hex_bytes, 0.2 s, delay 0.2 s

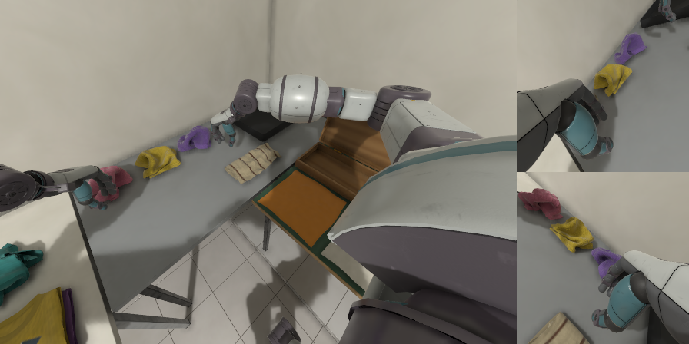R -149 484 623, -1 100 1, -86 -1 51, 38, tips 22 28 153, 30 87 154, 6 87 155. L -495 470 310, 0 100 0, 21 0 -98, 36, tips 21 -30 153, 30 -86 155, 6 -86 155. Base. Head -45 48. Camera 1408, 0 74 67, 100 0 0

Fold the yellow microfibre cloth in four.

8C299F7B57FF7EE735B2880D8158008008008008008008007BC6E27E68107EF821B38800800800800800800800800800800800800800800
